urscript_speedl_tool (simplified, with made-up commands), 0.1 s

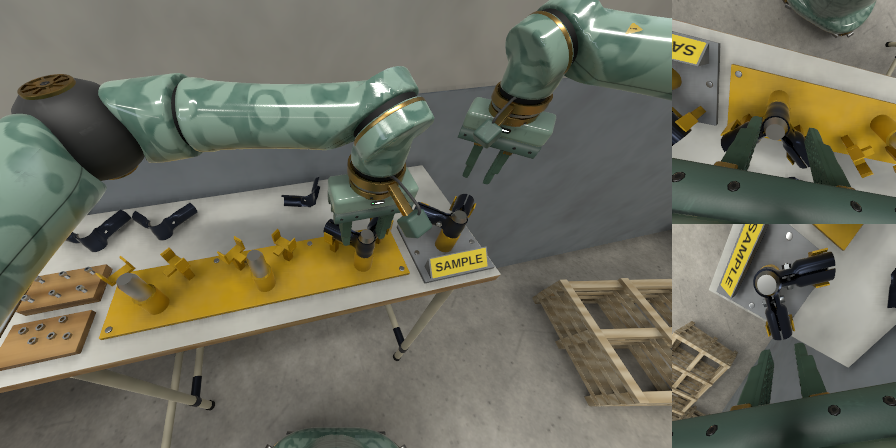R 260 297 372, 7 99 11, -85 0 52, 25. L 45 336 262, -2 100 7, -97 0 -23, 50. Base. Head 0 50. Camera 452, 0 77 64, 100 0 0

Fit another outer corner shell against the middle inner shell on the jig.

right: speedl(in_tool([-0.012, 0.030, 0.021, 0.08, -0.04, 0.03]), a=5)
right: rq_move(196)
left: speedl(in_tool([-0.109, 0.208, -0.043, -0.01, 0.08, 0.08]), a=5)
left: rq_move(144)
set_base([0.000, 0.000, 0.00])
set_head([0.00, 0.00])
